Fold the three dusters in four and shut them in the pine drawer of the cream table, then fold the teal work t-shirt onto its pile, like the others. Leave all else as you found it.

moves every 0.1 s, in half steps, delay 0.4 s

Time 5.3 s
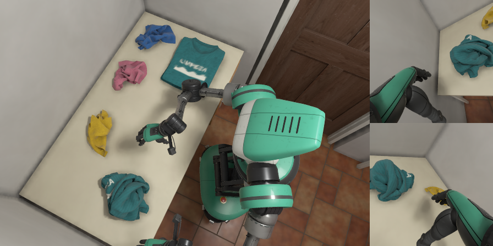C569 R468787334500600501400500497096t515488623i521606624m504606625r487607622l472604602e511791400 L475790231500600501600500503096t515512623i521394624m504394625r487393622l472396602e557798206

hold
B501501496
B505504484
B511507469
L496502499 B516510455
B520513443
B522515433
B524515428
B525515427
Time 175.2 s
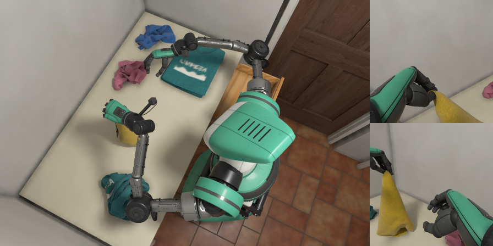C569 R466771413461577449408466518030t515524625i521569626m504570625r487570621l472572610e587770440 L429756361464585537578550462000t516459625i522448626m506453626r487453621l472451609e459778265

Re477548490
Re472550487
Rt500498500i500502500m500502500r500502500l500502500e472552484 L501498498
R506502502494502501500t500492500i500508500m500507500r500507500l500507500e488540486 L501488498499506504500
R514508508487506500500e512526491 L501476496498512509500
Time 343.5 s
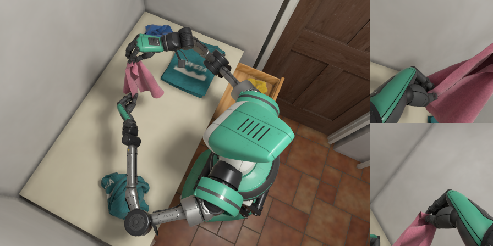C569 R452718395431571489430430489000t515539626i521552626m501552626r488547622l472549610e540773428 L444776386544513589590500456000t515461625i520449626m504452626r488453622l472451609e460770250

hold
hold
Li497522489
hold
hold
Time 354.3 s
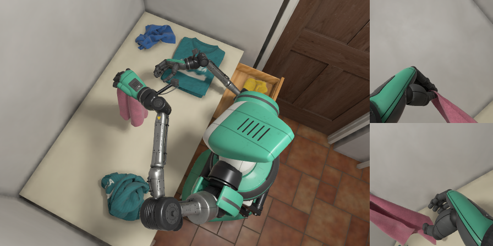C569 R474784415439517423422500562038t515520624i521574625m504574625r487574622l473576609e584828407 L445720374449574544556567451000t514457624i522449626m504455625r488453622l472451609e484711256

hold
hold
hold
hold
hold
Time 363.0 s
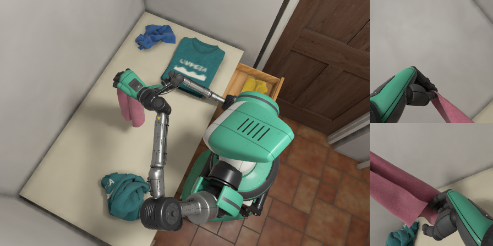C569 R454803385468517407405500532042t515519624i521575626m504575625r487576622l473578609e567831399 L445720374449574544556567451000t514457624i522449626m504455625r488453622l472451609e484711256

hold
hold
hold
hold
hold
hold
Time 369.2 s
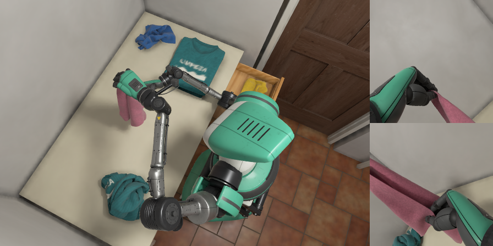C569 R452790384468517407405500532000t515539625i521549625m502548626r487547621l473549609e561827403 L445720374449574544556567451000t514457624i522449626m504455625r488453622l472451609e484711256

hold
hold
hold
hold
hold
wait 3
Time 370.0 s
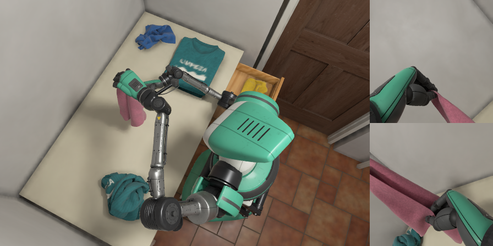C569 R452790384468517407405500532000t515539625i521549625m502548626r487547621l473549609e561827403 L445720374449574544556567451000t514457624i522449626m504455625r488453622l472451609e484711256

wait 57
R507494508508500499500 L499498492498500496500
R515490516515500496500 L497500480495498494500e491512488
R524482525525500494500 L495500466493498490500e483520480
R528478529533500492500 L494506458490498487500e480526477
R533472530537498490500 L495506454489496484500e480526477
R535474526537498490500 L496512455489496484500e480528480
R534468525537498490500 L500514457488496486500e484524481
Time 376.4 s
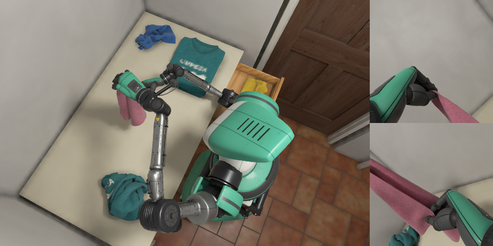C569 R455789386468525408405500532000t515539625i521549625m502548626r487547621l473549609e562826406 L445720371451577541558564450000t514457624i522449626m504455625r488453622l472451609e484712255

R535470524537498490500 L502520457486496485500
R536466522537498490500 L505524456489498484500
R538466519537498490500 L506528455489498484500
R539466512536498489500m503489494 L510532457488496486500
R538466509534498491500 L514534461488496486500
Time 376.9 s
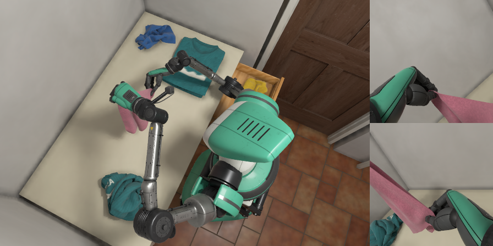C569 R463783394472553420405497531000t515540624i521549625m502548626r487547621l473549609e563816419 L444723361460585533567552447000t514457624i522449626m504455625r488453622l472451609e478719249

R541464506537498490500 L519540462486496485500
R543464502537498490500i497477488 L522544461488496483500
R543464500537498490500 L526548462489496484500
R544464495537498490500 L529550464488496486500e505510476
R544466491537498490500e494440521 L532554467486498485500e504508481
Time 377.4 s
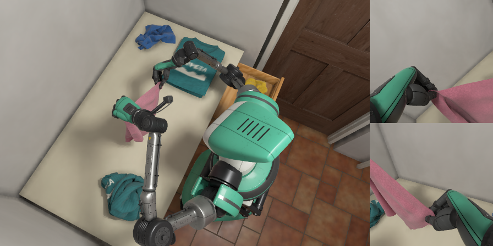C569 R473776399479579442404495529000t516540624i521549625m503548626r487547621l473549609e563803429 L447731349471593524574537444000t514457624i522449626m504454625r488453622l472451609e478723242

R545466486536498489500e502432521 L536554469488498483500e503510482
R545466484536498489500e501426518 L539558472489496484500
R543468482534498491500e499428514 L539558472488496486500
R536474482528498493500e503436510 L534548478490498487500
R527482488521500496500e505452506 L524536485492498491500
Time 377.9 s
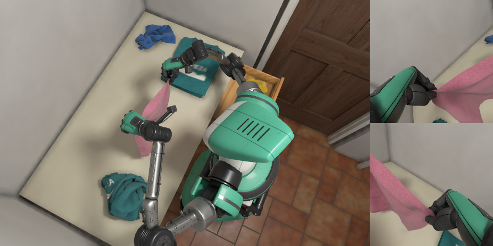C569 R486766399488596476404494526000t516540624i522549625m503548626r487547621l473549609e561788435 L455747338485598511580519443000t514457624i522448626m504454625r488453622l472451609e479726236

R515488494512500497500e502474504 L513518492
Re499492502
hold
hold
hold
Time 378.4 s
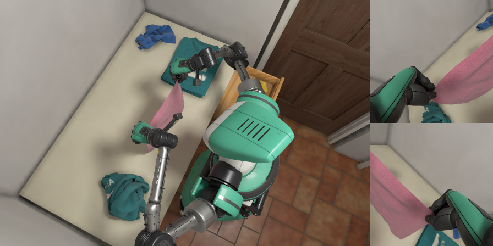C569 R496760396494600501403494524000t516540624i522549625m503548626r487547621l473549609e562771438 L464759332495600503583506444000t514457624i522448626m504454625r488453622l472451609e479729233

hold
hold
hold
hold
hold
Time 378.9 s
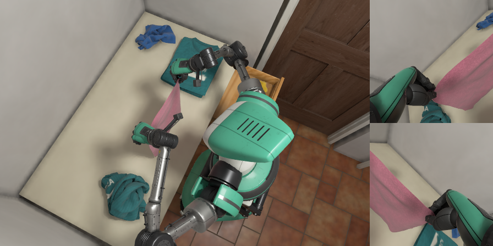C569 R496759396495600502403494524000t516540624i522549625m503548626r487547621l473549609e562770438 L464759332495600503583506444000t514457624i522448626m504454625r488453622l472451609e479729233

hold
hold
hold
hold
hold
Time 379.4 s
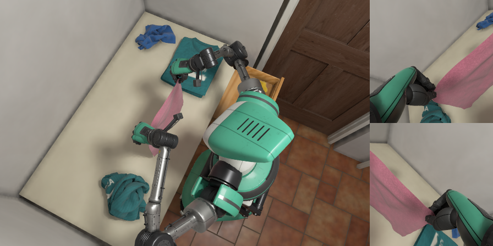C569 R496759396495600502403494524000t516540624i522549625m503548626r487547621l473549609e562770438 L464759332495600503583506444000t514457624i522448626m504454625r488453622l472451609e479729233

hold
hold
hold
hold
hold
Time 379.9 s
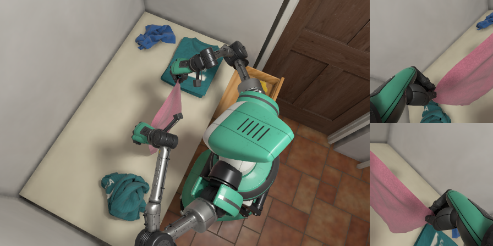C569 R496759396495600502403494524000t516540624i522549625m503548626r487547621l473549609e562770438 L464759332495600503583506444000t514457624i522448626m504454625r488453622l472451609e479729233

hold
hold
hold
hold
hold
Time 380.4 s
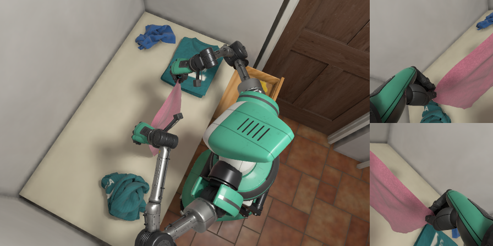C569 R496759396495600502403494524000t516540624i522549625m503548626r487547621l473549609e562770438 L464759332495600503583506444000t514457624i522448626m504454625r488453622l472451609e479729233

hold
hold
hold
hold
hold
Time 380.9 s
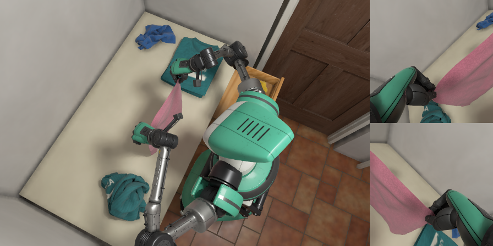C569 R496759396495600502403494524000t516540624i522549625m503548626r487547621l473549609e562770438 L464759332495600503583506444000t514457624i522448626m504454625r488453622l472451609e479729233

hold
hold
hold
hold
hold
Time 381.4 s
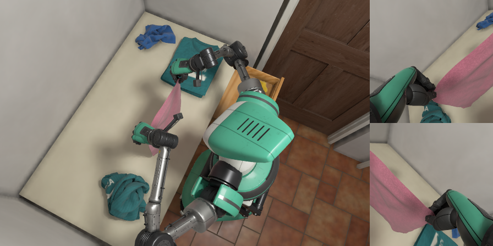C569 R496759396495600502403494524000t516540624i522549625m503548626r487547621l473549609e562770438 L464759332495600503583506444000t514457624i522448626m504454625r488453622l472451609e479729233

hold
R500502500 L500502500
R493514502e516498505 L495514504501500498500
R486530505498500499500e531498508 L490530507
R476546512e541494508 L479546512
R467554518e534504505 L468554516
R459552522499500502500e516516502 L459552522
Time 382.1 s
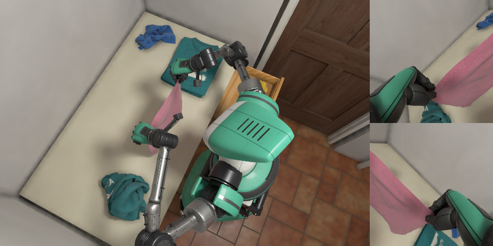C569 R496760396495600502403494524000t516540624i522549625m503548626r487547621l473549609e562770438 L464759332495600503583506444000t514457624i522448626m504454625r488453622l472451609e479729233

R452544521499500504500e503520500 L452542524502500501500
R445536527 L445534527502500504500
R440528530501500506500 L441528529504500505500
R437528531501500506500 L439528532
R437528531502500507500e474526491 L437528531504500505500e482506527
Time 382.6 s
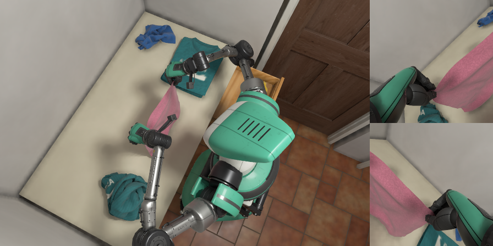C569 R488771400495600501403495524000t516540624i522549625m503548626r487547621l473549609e569771440 L457771336496600503583505444000t514457624i522448626m504454625r488453622l472451609e475732235

R437532531502502507500 L437530531504500505500e485506526
R440534530502502507500 L440532530504500505500e484508528
R440538530502500507500 L440536530504500505500
R438538529502500507500 L440536530505500506500
R441542529501500506500 L441542529505500506500
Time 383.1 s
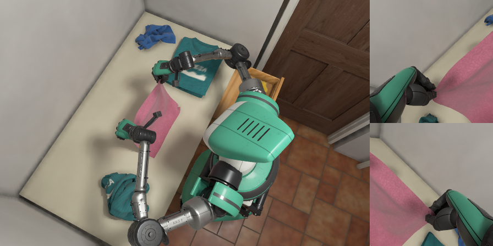C569 R474779406492600501403492524000t516540624i522549625m503548626r487547621l473549609e564776438 L443779343494600505583508444000t514457624i522448626m504454625r488453622l472451609e470735242

R445544527502500507500 L445544527
R456550522502500507500 L457548520504500505500
R468554516 L468552516e489516522
R477560510499502502500 L478560513502500501500
R484564508498502499500 L483564510500500497500
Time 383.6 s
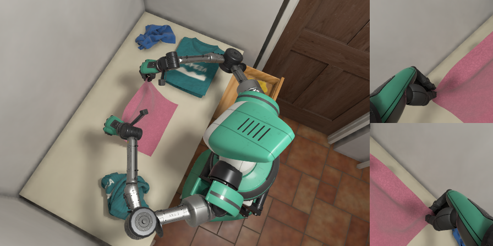C569 R458788414487599503404487524000t516540624i522549625m503548626r487547621l473549609e558781436 L427788351489599508582513445000t514457624i522448626m504454625r488453622l472451609e465739250

R488558506500500497500 L489558504
R493544502 L493542502500500497500
R500522500 L499522502
R503508500500500500500
L503498500
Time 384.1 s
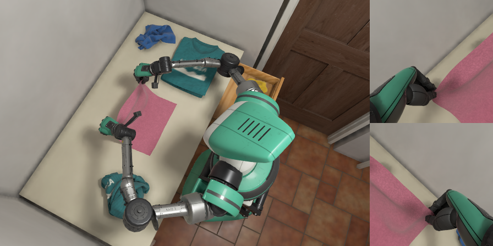C569 R448803419485599503404485524000t516540624i522549625m503548626r487547621l473549609e557787433 L417803356488599509582515445000t514457624i522448626m504454625r488453622l472451609e462745256

hold
hold
hold
hold
hold
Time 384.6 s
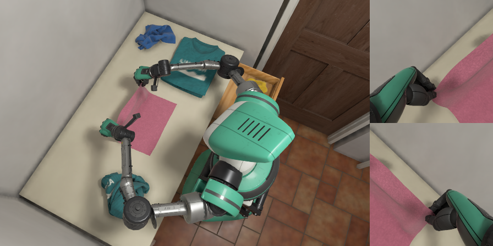C569 R447811420487599503404486524000t516540624i522549625m503548626r487547621l473549609e557789433 L416811356489599508582514444000t514457624i522448626m504454625r488453622l472451609e461747257

R508502496498500499500 L511504496498500499500
R519508492498500496500 L520508490497500498500
R532514487499500494500e508502503 L532514484495500496500e504494491
R540518483499500492500e524496511 L540518480495500494500e504494488
R544522481499500492500t504536480 L544522478495498494500e504498485
R543522482499500492500 L544522478493498492500
R543526480497500490500 L544524481493500492500
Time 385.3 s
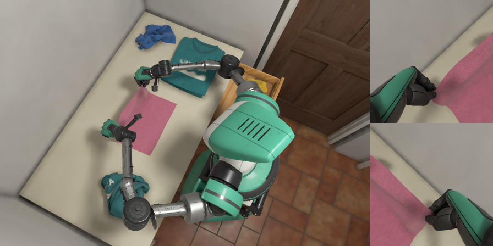C569 R448811419487599502404487524000t516540624i522549625m503548626r487547621l473549609e558789433 L417812356490599508582513444000t514457624i522448626m504454625r488453622l472451609e461748257

R542524481497500490500 L544526481494500491500
R543526482498500489500 L544526481494500491500
R540524483498500489500 L544526481494500491500
R540526483497500490500 L543526482493500492500e502498497
R538528483497500490500 L542528481493500492500
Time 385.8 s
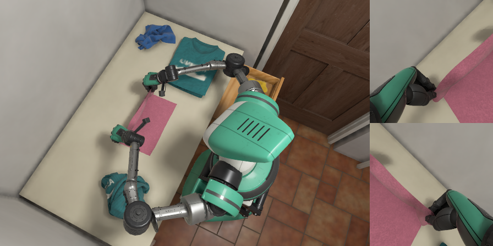C569 R460818414495600501403495524000t516541624i522549625m503548626r487547621l473549609e565789435 L429818350496600502583505444000t514457624i522448626m504454625r488453622l472451609e462747253

R539532484497500490500 L542530484495500494500
R538536486498500493500 L539536484498500493500
R535538486498500493500 L535538486496500495500
R532540487498500493500 L535540486496500495500
R530542487 L531542488
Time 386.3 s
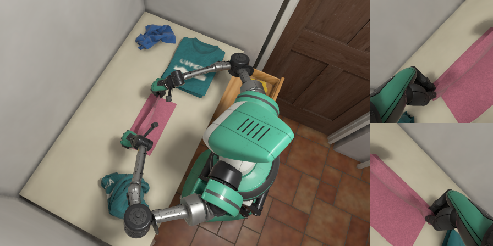C569 R470824410503600500403503524000t516541624i522549625m503548626r487547621l473549609e571790436 L440824345502600498583497444000t514456624i522448626m504454625r488453622l472451609e462748251

R526542489500500497500 L527542488500500497500e497514508
R516536492 L520536490
R511528496 L514526495
R505514496 L507514498
hold
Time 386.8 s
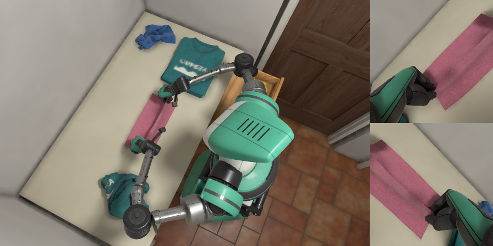C569 R479834406509600498403509524000t516541624i522549625m503547626r487547621l473549609e577791436 L450834341507600494583491445000t514456624i522448626m504454625r488453622l472451609e461753251

L500500500
hold
hold
hold
hold
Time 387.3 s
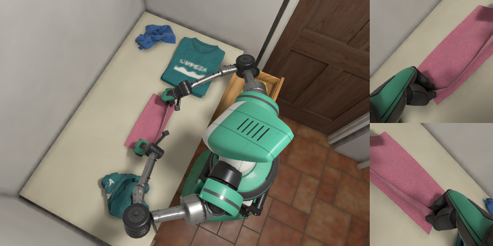C569 R483841405510599498404510524000t516541624i522549625m503547625r487547621l473549609e580793436 L454842339508600494583490445000t514456624i522448626m504454625r488453622l472451609e460755251

R499502502t503531483i497481491m502492495r500502501l499502500 L497500500t505469482i497521490m501506495r500498500l500498500
R496502502t501513493i499497497m501505498r499511502l498510501 L496500502t503488493i499505497m500494499r499489501l498491501
R495500504t499489500i500515500m500521502r499522502l498520501 L495500504t501512500i499489500m500483501r499480500l499480501
R495500504t498481501i500520501m499522501r500521500l500520500 L495498504t501521501i499483500m501479501r500480500l500480500
Rt499477502i498519499m499520500r501513499 Lt501523501i499482499m502482500r501488499l502487499
Rt500488501i499510500m500507499l501507499 Lt500512501i500490499m501490500r501495499l501494499
R500498500i500502499l501503499 Lt500503500i500497499m500497500
Rt500501500m500499500 Lr500499500l500499500
